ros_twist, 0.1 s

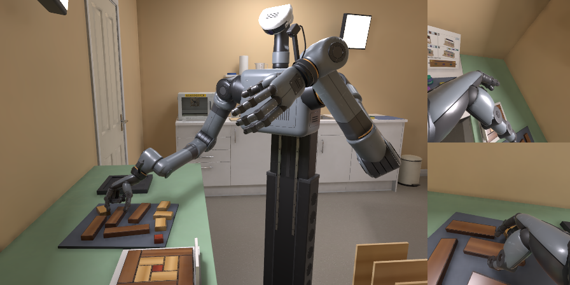R 542 -401 50, 40 26 -88, 48 -88 -4, 29, tips 17 15 124, 26 78 125, 6 44 75, -13 40 67. L 585 180 469, 25 -87 -43, -84 -42 35, 96, tips 17 13 122, 29 -106 123, 6 -107 125, -18 -107 121. Base. Camera 1163 553 524, -77 -61 -20, -62 78 0

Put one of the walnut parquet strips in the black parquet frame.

right_twist: {linear: {x: 0.004, y: -0.006, z: -0.061}, angular: {x: 0.00, y: 0.00, z: 0.00}}
right_gripper: {position: 0.029}
right_thumb: {thumb_x: 0.000, thumb_y: 0.000, thumb_z: 0.000}
right_index: {index_x: 0.000, index_y: 0.000, index_z: 0.000}
right_middle: {middle_x: 0.000, middle_y: 0.000, middle_z: 0.000}
right_ring: {ring_x: 0.000, ring_y: 0.000, ring_z: 0.000}
left_twist: {linear: {x: 0.000, y: 0.000, z: 0.000}, angular: {x: 0.00, y: 0.00, z: 0.00}}
left_gripper: {position: 0.096}
left_thumb: {thumb_x: 0.000, thumb_y: 0.000, thumb_z: 0.000}
left_index: {index_x: 0.000, index_y: 0.000, index_z: 0.000}
left_middle: {middle_x: 0.000, middle_y: 0.000, middle_z: 0.000}
left_ring: {ring_x: 0.000, ring_y: 0.000, ring_z: 0.000}
cmd_vel: {linear: {x: 0.000, y: 0.000}, angular: {z: 0.00}}
